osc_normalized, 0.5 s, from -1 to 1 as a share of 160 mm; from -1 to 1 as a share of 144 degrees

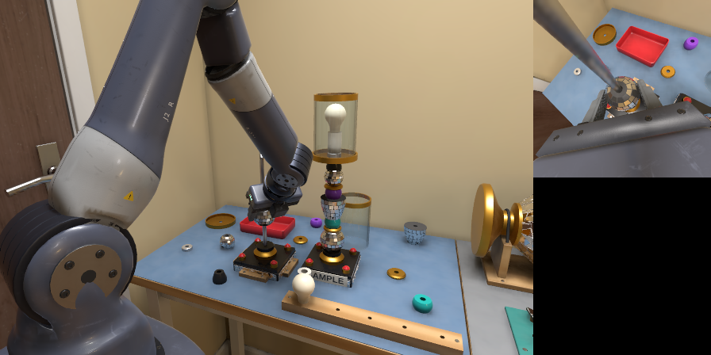R 530 14 139, 46 54 -71, 77 -64 1, 55. Base. Camera -122 -348 458, 84 45 -29, 46 -89 -4

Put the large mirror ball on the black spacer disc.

[-0.001, -0.001, -0.324, 0.000, 0.000, 0.000, 0.10, 0.000, 0.000, 0.000]
